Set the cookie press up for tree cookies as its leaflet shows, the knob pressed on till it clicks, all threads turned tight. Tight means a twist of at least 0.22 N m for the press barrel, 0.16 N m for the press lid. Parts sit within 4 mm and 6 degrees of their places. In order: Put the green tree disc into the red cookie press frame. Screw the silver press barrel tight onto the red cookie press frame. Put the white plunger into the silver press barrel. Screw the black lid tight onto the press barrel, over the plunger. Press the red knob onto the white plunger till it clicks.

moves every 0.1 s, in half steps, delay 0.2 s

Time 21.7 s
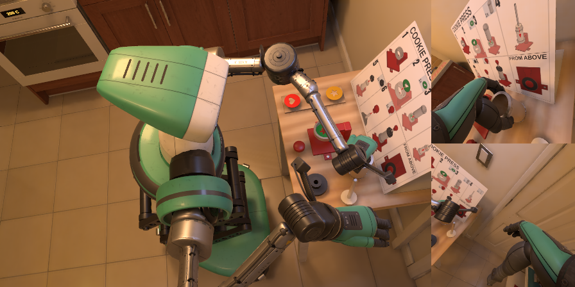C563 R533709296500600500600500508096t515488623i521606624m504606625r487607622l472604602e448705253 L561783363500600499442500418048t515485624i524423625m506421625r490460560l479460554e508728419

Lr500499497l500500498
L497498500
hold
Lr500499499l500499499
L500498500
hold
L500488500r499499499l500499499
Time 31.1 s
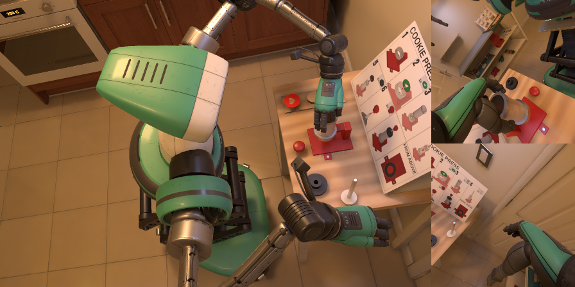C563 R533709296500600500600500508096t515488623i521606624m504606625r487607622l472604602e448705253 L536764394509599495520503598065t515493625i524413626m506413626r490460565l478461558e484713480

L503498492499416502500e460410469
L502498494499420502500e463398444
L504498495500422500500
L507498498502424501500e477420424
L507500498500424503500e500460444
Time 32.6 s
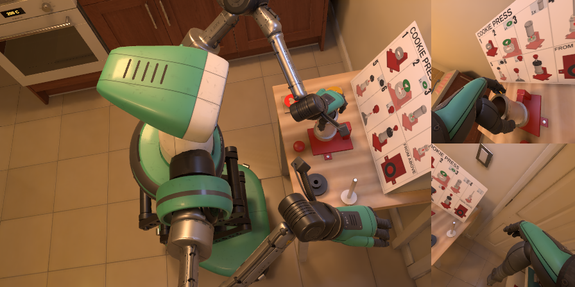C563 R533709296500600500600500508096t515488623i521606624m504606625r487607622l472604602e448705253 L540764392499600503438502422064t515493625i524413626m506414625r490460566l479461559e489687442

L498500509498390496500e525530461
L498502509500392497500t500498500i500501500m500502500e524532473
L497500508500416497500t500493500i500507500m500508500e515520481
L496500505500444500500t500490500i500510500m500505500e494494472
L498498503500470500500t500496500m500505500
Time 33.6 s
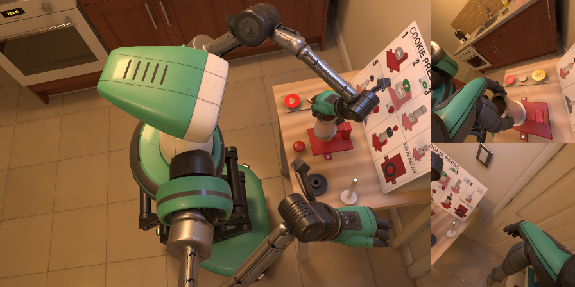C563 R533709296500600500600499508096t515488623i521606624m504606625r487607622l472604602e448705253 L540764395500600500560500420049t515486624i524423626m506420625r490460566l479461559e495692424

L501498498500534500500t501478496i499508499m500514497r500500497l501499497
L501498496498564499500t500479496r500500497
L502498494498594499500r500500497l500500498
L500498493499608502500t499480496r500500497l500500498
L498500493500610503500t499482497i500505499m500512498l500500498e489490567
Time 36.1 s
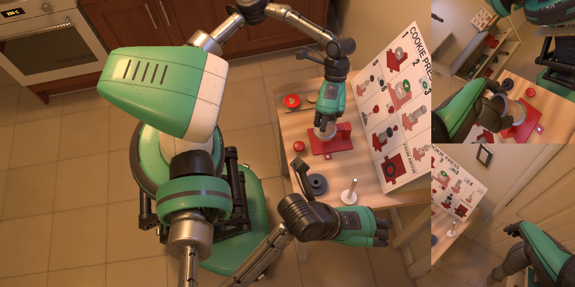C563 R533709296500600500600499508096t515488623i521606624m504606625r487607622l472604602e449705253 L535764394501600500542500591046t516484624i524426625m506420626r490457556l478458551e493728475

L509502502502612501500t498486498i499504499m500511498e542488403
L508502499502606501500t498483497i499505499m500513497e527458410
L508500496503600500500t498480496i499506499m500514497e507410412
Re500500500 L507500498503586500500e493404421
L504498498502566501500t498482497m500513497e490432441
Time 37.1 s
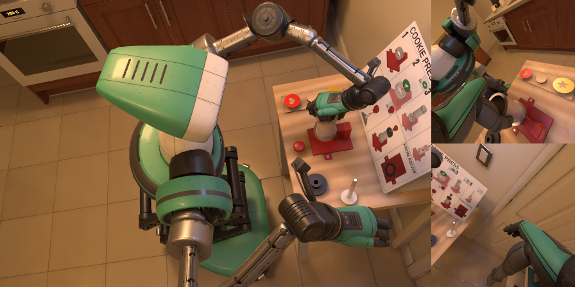C563 R533709296500600500600500508096t515488623i521606624m504606625r487607622l472604602e448705253 L539765396500600499592500461046t516484624i524427625m506420625r490457556l478458551e504709439

L492500501500420500500t500503500i500497500m500497500
L492500501500406500500t500507500i499489500m500494500r500501502l500501501
L492500501500402500500t499506500i500490500m500496500r500502506l501502505e482516582
L491500498500400500500m500498500r500501505l500501504e478536597
Re500500500 L492500497498400499500i500498500r500501503l500501503e470544601
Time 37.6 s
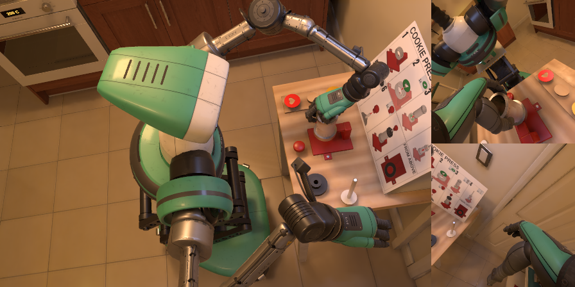C563 R533709296500600500600499508096t515488623i521606624m504606625r487607622l472604602e448705253 L538765395500600500599500517055t516489624i524421625m506415625r490457556l478458551e502709449

L494498495498400499500r500502503l501502503e459524592
L495498494498400499500r500502504l501502503e446498580
L496498492498400499500e440480568
L498498493498400499500t500498500i500501500r500499503l500499503e440466552
L499498494498416499500t500494500i500506500m500506500
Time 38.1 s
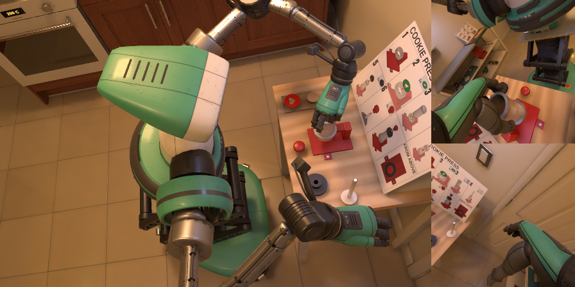C563 R533709296500600500600500508096t515488623i521606624m504606625r487607622l472604602e448705253 L536765394500600501537499593064t515493624i524414625m506413625r490461564l479462557e489713475

L499498494498440499500m500510500
L500500497498466499500t500495500i500505500m500505500
Lt500495500i500505500m500501500
Lm500499499
Lt500500501i500500501m500501499
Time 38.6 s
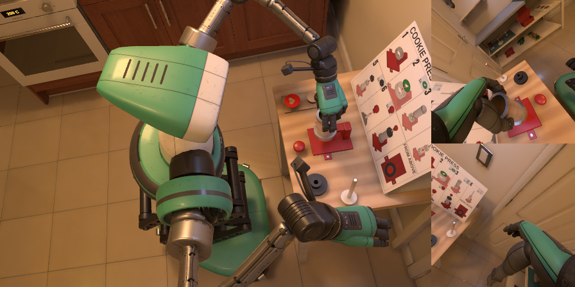C563 R533709296500600500600499508096t515488623i521606624m504606625r487607622l472604602e448705253 L536764392500600500480500598053t515487624i524420625m506419626r490460566l478461560e481707480

Lt500493500i500502500m500506499r500500499l501500499
L500500500500508500500t501485498i499507499m500510499r500500497l501500497
L499500502500520500500t501479496i499510498m499512498
L499500504500540500500i499508499r500500497e521516489
L499500504502564501500t500479495i499510498m500514497r500500497l501500497
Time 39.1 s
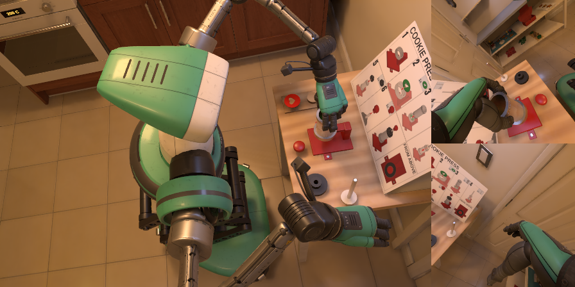C563 R533709296501600500600499508096t515488623i521606624m504606625r487607622l472604602e448705253 L536764393500600500482500598048t516484625i524423625m507419625r490460565l479461559e481708480

L501500506502578501500
L501500506500584500500r500500497e549526457
L501500506500576500500t500479496r500500497l500500498
L502500504500562500500e535506454
L500500503502548501500t500481496i500508499m500513497r500499497l500500498
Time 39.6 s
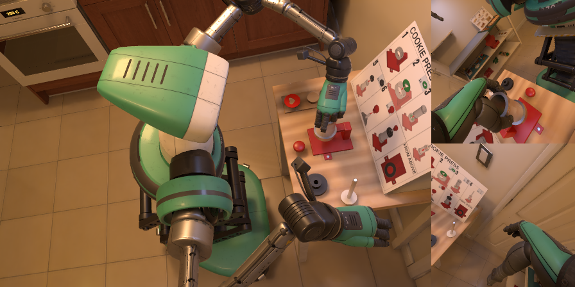C563 R533709296500600500600500508096t515488623i521606624m504606625r487607622l472604602e448705253 L536765394500600500540500592046t516483624i523425625m506420625r490460561l480461555e491714474

L500500503502536501500t500482497i500507500m500512498l500499498
L500500503500530500500t500483497m500511498
L500500503501530498500i499506499r499499499
L500500503501530498500t500485498i499504499m500510498l500499499
L502500501502530501500t500488498i499503499m500508498r499499499
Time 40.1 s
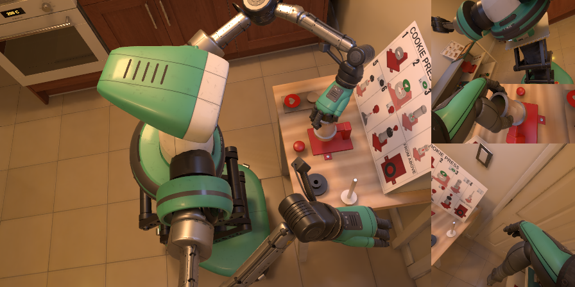C563 R533709296500600500600500508096t515488623i521606624m504606625r487607622l472604602e448705253 L537765395500600499577501564046t515484624i524425626m506420625r491459557l479460552e499717463

L502500501502530501500t500490499i500502500m500508499r500498499e513496470
L502500501501530498500t500488498i500504499l500499500
L502500501501530498500t501483497i499506499m500511498
L502500501500530500500t501481497i499507499m500512497
L502500501500530500500t501480496i499507499
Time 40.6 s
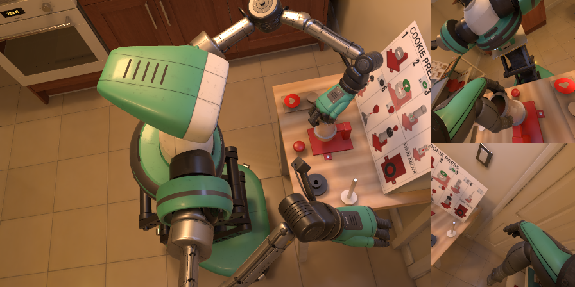C563 R533709296500600500600500508096t515488623i521606624m504606625r487607622l472604602e448705253 L537765395500600500591500542047t515484624i524425625m506420625r490457556l478459551e501717458

L502500501500530500500m500512497
L502500501500530500500t501481497e504494478
L502498501500530500500
L502498501501530498500t500483497i499506499
L502500501501530498500
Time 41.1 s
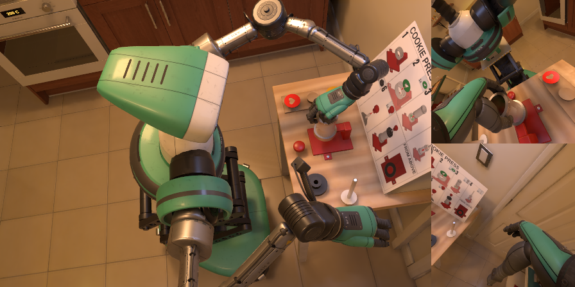C563 R533709296500600500600499508096t515488623i521606624m504606625r487607622l472604602e448705253 L538765395500600499599500512046t515484624i524425625m506420625r490457556l478458551e504717450

L502500501500530500500t500484498i500505500m500510498
L502498501500530500500e501480476
L502498501501530498500t500485498e498468473
L502498501501530498500i499504499e497468475
L502498501500530500500t500487498i499503499m500509498e494470475
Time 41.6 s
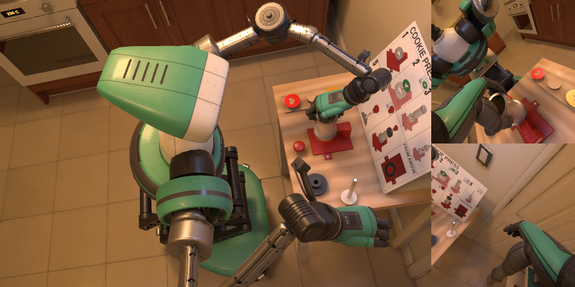C563 R533709296500600500600500508096t515488623i521606624m504606625r487607622l472604602e448705253 L538765396500600499599500486046t515484624i524425626m506420625r490457556l478458551e505716446

L502498501500530500500t500489498i499502499m500508498e494472475
L502498501500524500500t500489499
Lt501485498i500504500m501509498
L500498500t501479496i500506499m501511497
Lt501477496i500508499m500513497
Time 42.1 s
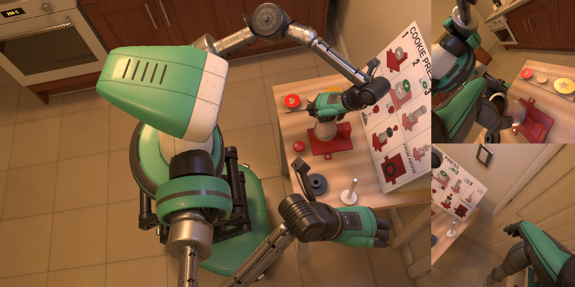C563 R533709296500600500600500508096t515488623i521606624m504606625r487607622l472604602e448705253 L539765395500600500592500461047t515485624i523425625m506421625r490457556l478458551e504710439

Lt501479496i499507499m500512497
L499498502500498500500t500490499i499503500m500506499
L499498502500496500500t500501500i500499500m501500500
L499498502500486500500t500501500i500499500m500499500e495492504
L496500502501470498500t500502500i500498500m500498500
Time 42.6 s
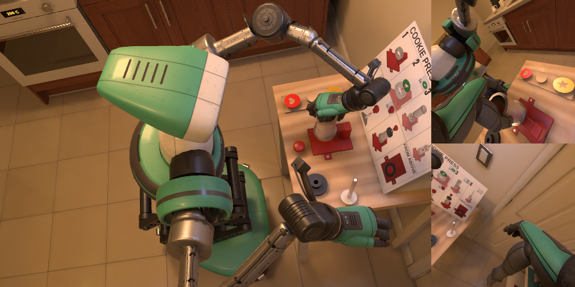C563 R533709296500600500600500508096t515488623i521606624m504606625r487607622l472604602e448705253 L539765395500600500592500461047t514485624i524425625m506420625r490457556l478458551e504710439

L494500501500442497500t501502500i500497500m500498500
L492500501498414499500t501503500i500496500m500497500e488498554
L492500501498396499500t501506500i500490500m500493500r500501502l500500502
L491500498500390500500m500495500r500502506l501502505e479522593
L491502495499390502500i500494500m500498500r500502504l500501503e476550610
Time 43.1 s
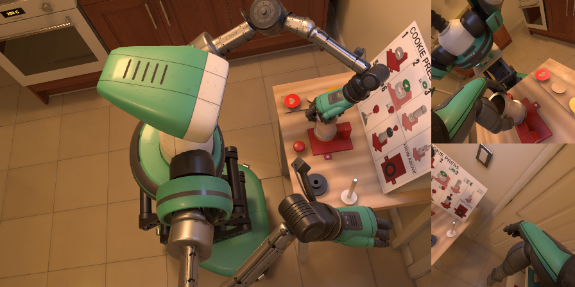C563 R533709296501600500600499508096t515488623i521606624m504606625r487607622l472604602e448705253 L538765395501600501598499522057t515489624i524420625m507415625r490457556l478458551e501708450

L494500495497392500500t500498500i500501500r500501507l501502505e463542608
L495496496498408499500t500494500i500505500m500506500r500501506l501501505
L495496496498434499500m500511500
L495498496498462499500t500495500i500505500m500505500
Lt500496500i500505500m499500500
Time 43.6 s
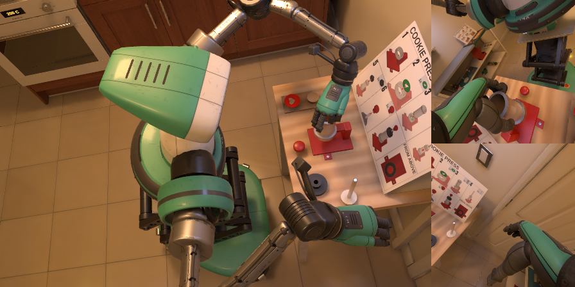C563 R533709297501600500600499508096t515488623i521606624m504606625r487607622l472604602e449705254 L536765394500600501546500589055t515488624i524418625m507417625r490460566l479461559e492715472

L502500501498504499500t500496500i500505500m500498500
L502500501500520500500i500501500m500503500
L502500501500530500500t500490499i499504500m500508499r500500497l500500498e517500478
L502500501500534500500t501482497i499507499m500512498
L502500501500534500500t500481496i499509498m500512497r500500497l501500497
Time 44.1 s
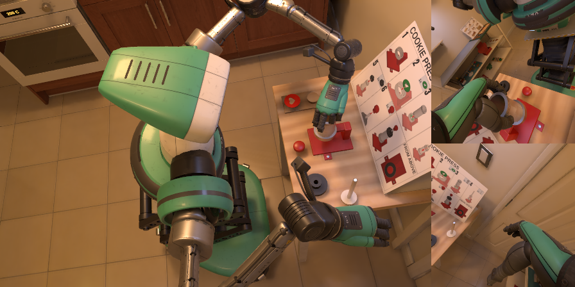C563 R533709296500600500600500508096t515488623i521606624m504606625r487607622l472604602e449705254 L536765394500600500549500587049t516484625i524423626m506418626r490460566l479461560e492715472

L502500501500532500500t500479495i499510498m500515496r500500497l501500497
L502498501500532500500t499479496m500514497r500500497
L502498501500532500500t499481496i500508499r500500497l500500498
L502498501502532501500t498482496i500507499m500513497r500500497l500500498e515498471
L502498501502532501500t498484497i500506499m500512498l500500498
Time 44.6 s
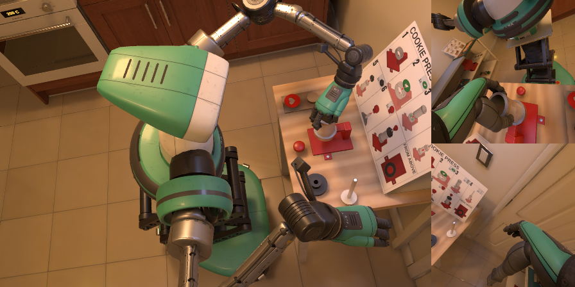C563 R533709296500600500600500508096t515488623i521606624m504606625r487607622l472604602e448705253 L536765395500600500573500568045t517482624i523425625m506420625r490460561l479461555e497717466

L502498501500532500500t498487498i499504500m500510498r500499497l500499498
L502500501500532500500t498489498i499502499m500509498l500499498
L502500501500532500500t498491499i499502500
L503498500500532500500t499492499i500501500m500508499r499499499l500499499
L503498500500532500500t499491499l500499499e509494472
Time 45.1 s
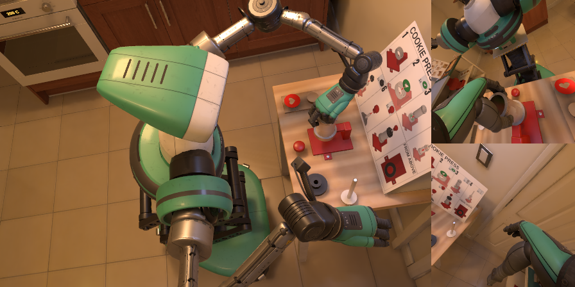C563 R533709296500600500600499508096t515488623i521606624m504606625r487607622l472604602e448705253 L537765396500600500591500541046t516483624i524426625m506420626r490459558l479459552e502718458

L503500500500532500500t499489498i500503499m500509498
L501500498500532500500r500499499
L501498498500530500500t498490499i499502500m500508498
L503498500502530501500t498488498i499502500m500509498r500499499
L503498500503532500500t499485498i499504500m500510498r500499499
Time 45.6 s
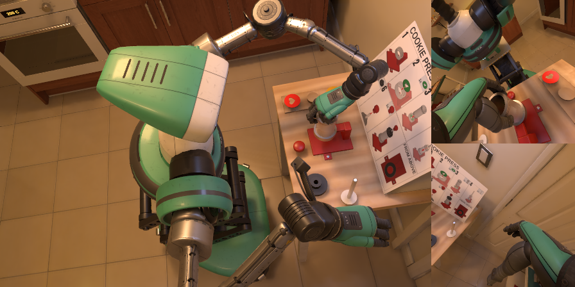C563 R533709296500600500600499508096t515488623i521606624m504606625r487607622l472604602e448705253 L538765396500600499599500515046t516484624i524426625m506420626r490458557l478458551e504718452

L501498498500532500500e504496478
L501498498500532500500t499487498e501482476
L502498501500532500500t498489498i500503499m500509498e498470473
L503498500500532500500t498491499i500501500m500508499e495466474
L501498498501532498500t498493499m500507499e492466474
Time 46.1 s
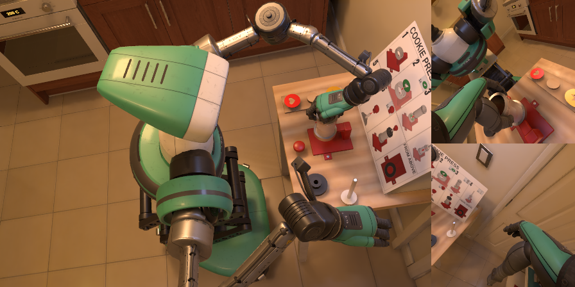C563 R533709296500600500600500508096t515488623i521606624m504606625r487607622l472604602e448705253 L539765396500600500598500482045t516483624i524426625m506420626r490457556l478458551e505715444

L501498498500532500500i499500500e492470474
L500498500500524500500r500500501
Ll500500501
L500498500t499490499i500501500
Lt499487498i500503500m500508498
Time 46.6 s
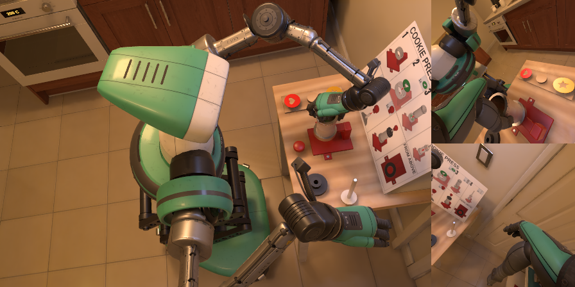C563 R533709296500600500600500508096t515488623i521606624m504606625r487607622l472604602e448705253 L539765395500600500592500460046t515484624i523425625m506420626r490457556l478458551e504709439

Lr500500499l500500499
Lt500494499i500501500m500504499l500500499
L498498499500498500500t500501500i500499500m500500501r500500499l501500500
L497498500500486500500t500502500i500498500m500499500r500500501l500500501
L496498502500468500500t500502500i500498500m500498500r500500501
L494500501498442499500t500502500i500497500m500498500e494494528
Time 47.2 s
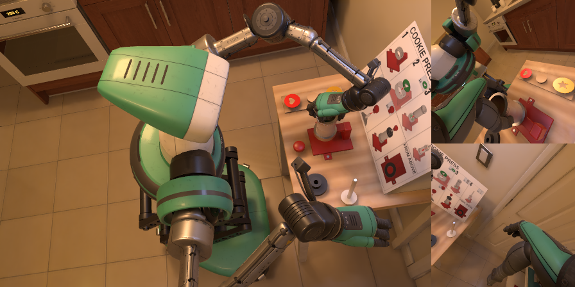C563 R533709296500600500600500508096t515488623i521606624m504606625r487607622l472604602e448705253 L539765395500600500593500462048t516485624i524425625m506419626r490458556l478458551e504709439

L492500501500414497500t500503500i500496500m500497500
L492500501501396498500t500507500i500491500m500494499r500501502l500500501
L490502500499392502500t500506500i500492500m500496499r500503504l501502505e481526594
Re497498500 L491500495497390500500m500498499r500502506l501501503e474548609
L492500497498390499500t500498500i500501500l501502506e462540605
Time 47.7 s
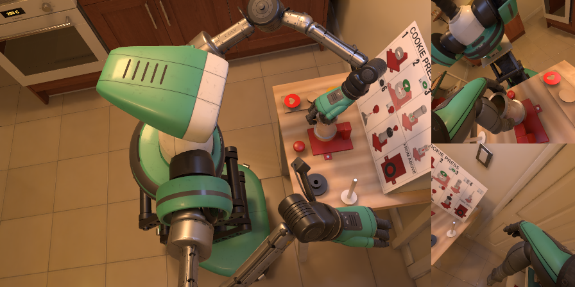C563 R533709296500600500600500508096t515488623i521606624m504606625r487607622l472604602e448705253 L537765395500600501591499541062t515492624i524416626m506413626r490459559l478459553e500711455

L495500496498408499500t500494500i500505500m500506500r500500505e458514581
L496496495498434499500m500510500
L497496498497462500500t500495500i500505500m500505500
L498500499t500496500i500505500m500499500
L502500501500506500500t500496500
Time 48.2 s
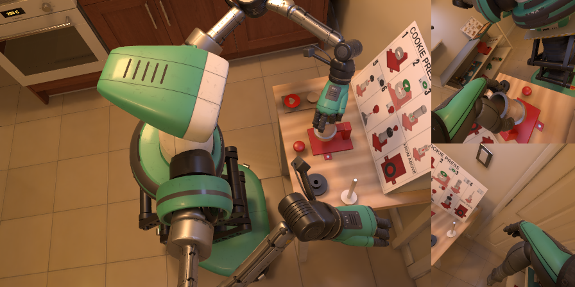C563 R533709296501600500600499508096t515488623i521606624m504606625r487607622l472604602e448705253 L536765394500600500541500591053t515487624i524420626m506419626r490460566l478461559e491715473

L502500501500520500500t500499500i500501500m500502500
L502500501500530500500t500491499i499504499m500508499r500499499l500500499
L500500503500532500500t500483497i499507499m500511498r500500497l501500497e520502475
L500500503500532500500t501480496i499509498m500512497
L500500503500532500500t500479496i499510499m500514497r500500497
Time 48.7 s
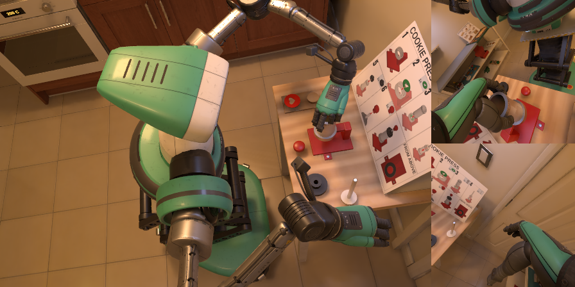C563 R533709296500600500600500508096t515488623i521606624m504606625r487607622l472604602e448705253 L536765394500600500554500584048t516484624i524424625m506419626r490460565l478461559e493716471

L502500501500532500500t500479496r500500497l501499497
L502500501500532500500
L502500501500532500500t500480496r500500497e514496473
L502500501500532500500t499483497i500507499m500511498r500500497l500500498
L502500501500532500500t499486498i500505499m500510498l500500498
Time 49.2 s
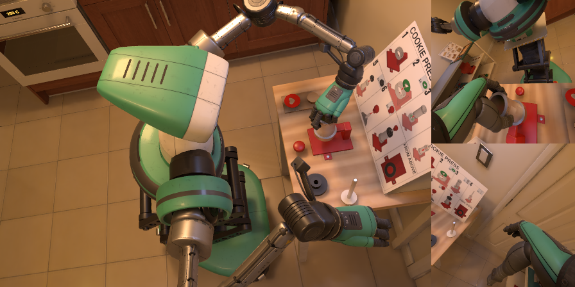C563 R533709296501600500600499508096t515488623i521606624m504606625r487607622l472604602e448704253 L537765395500600499579500562045t517483624i523426625m506420625r491460560l479460554e499717463

L502500501502532501500t498488498i500504499m500509498r500499498l500500498
L502500501502532501500t498490499i499503500m500508499r499499498l500499498
L502500501500532500500t499491499i499502500m500507499
L502500501500532500500r499499499
L503500500500532500500l500499499e508496473
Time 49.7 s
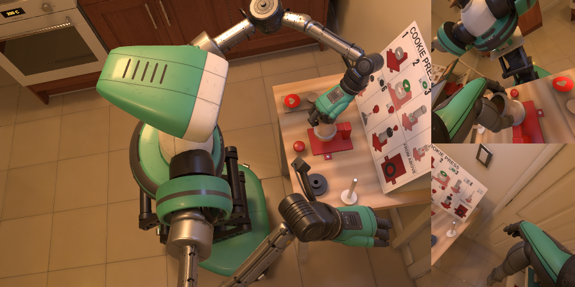C563 R533709296500600500600500508096t515488623i521606624m504606625r487607622l472604602e448704253 L537765396500600500592500538046t516484624i524426625m506420626r490459557l479459552e502718458

L503500500500532500500t499490499r500498499
L503500500501532498500
L503500500501532498500
L503500500500532500500
L503500500500532500500t497492499
